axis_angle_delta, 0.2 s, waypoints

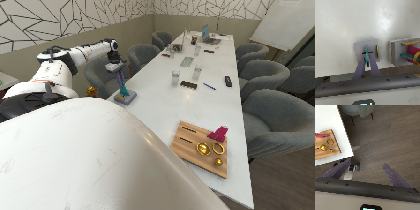R 465 -344 342, 0 0 -100, 0 -100 0, 128. L 353 707 141, 0 -1 -100, -92 -40 1, 17. Base. Head 48 47. Camera 123 60 596, 46 51 -73, 75 -67 0

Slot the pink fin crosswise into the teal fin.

right position: 0.0 0.0 0.0
left position: 0.0 0.0 0.5; rotation: -0.86 -0.48 0.17 0.1; gripper: 2.7
base: 0.0 0.0 0.0
